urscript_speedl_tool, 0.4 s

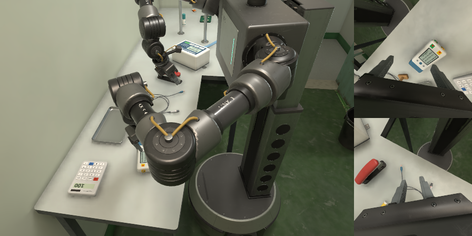R -35 617 950, 37 90 23, 54 0 -84, 34. L -112 634 596, 16 94 29, -83 28 -47, 98. Base. Camera 750, -3 67 74, 100 4 0

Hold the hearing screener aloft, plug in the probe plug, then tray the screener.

speedl(in_tool([-0.012, -0.048, 0.069, -0.37, 0.14, 0.73]), a=5) # right
rq_move(177) # right
speedl(in_tool([-0.090, 0.024, 0.067, -0.43, 1.03, 0.48]), a=5) # left
rq_move(28) # left
set_base([0.000, 0.000, 0.000])
